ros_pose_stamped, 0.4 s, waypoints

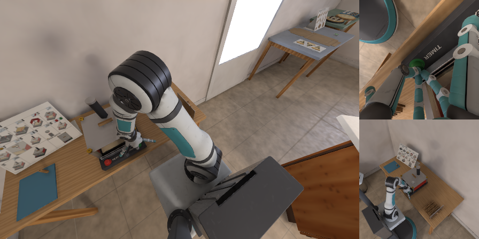R 425 222 81, 19 1 -98, 98 -11 18, 3, tips 0 -7 144, 112 -36 130, 7 8 147, -7 8 146, -112 -36 130. Base. Camera -3 148 846, 48 -30 -83, -53 -85 0
pose: {position: {x: 0.4247, y: 0.2224, z: 0.0814}, orientation: {x: 0.742, y: 0.664, z: 0.073, w: 0.059}}
gripper: {position: 0.0029}
thumb: {thumb_x: 0.0000, thumb_y: -0.0066, thumb_z: 0.1440}
index: {index_x: 0.1119, index_y: -0.0363, index_z: 0.1301}
middle: {middle_x: 0.0070, middle_y: 0.0085, middle_z: 0.1471}
ring: {ring_x: -0.0071, ring_y: 0.0081, ring_z: 0.1462}
little: {little_x: -0.1117, little_y: -0.0364, little_z: 0.1303}
base: {forward: 0.0000, left: 0.0000, turn_left: 0.000}

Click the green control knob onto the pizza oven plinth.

pose: {position: {x: 0.4232, y: 0.2207, z: 0.0674}, orientation: {x: 0.742, y: 0.665, z: 0.069, w: 0.056}}
gripper: {position: 0.0018}
thumb: {thumb_x: 0.0000, thumb_y: -0.0101, thumb_z: 0.1460}
index: {index_x: 0.1137, index_y: -0.0368, index_z: 0.1283}
middle: {middle_x: 0.0045, middle_y: 0.0065, middle_z: 0.1455}
ring: {ring_x: -0.0056, ring_y: 0.0076, ring_z: 0.1456}
little: {little_x: -0.1132, little_y: -0.0369, little_z: 0.1286}
base: {forward: 0.0001, left: 0.0002, turn_left: 0.000}
